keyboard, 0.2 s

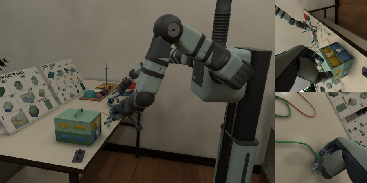R -153 525 1424, 0 100 0, -98 0 -18, 2, tips 14 27 90, 15 47 92, 6 37 56, -8 34 51. L -110 371 845, -78 61 9, -13 -1 -99, 19, tips 12 -17 105, 12 -62 105, 5 -36 62, -9 -34 56. Base. Camera 1323, 1 27 96, 100 -4 0

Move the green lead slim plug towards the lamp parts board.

R> r4 x2 index 0 -1 0 middle 0 0 -1 ring 0 0 -1
